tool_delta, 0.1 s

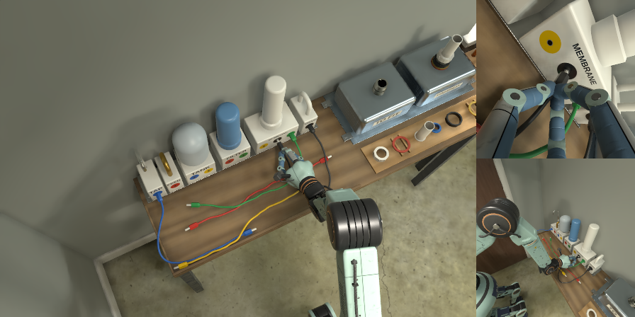R 142 1356 549, -39 41 82, 69 -46 56, 0, tips 0 -8 148, 3 2 143, -7 7 148. Base. Camera 1414, 0 93 36, 100 1 0

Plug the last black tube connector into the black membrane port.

R506504513499503500500t500514493i492495495m517488489 B500500500
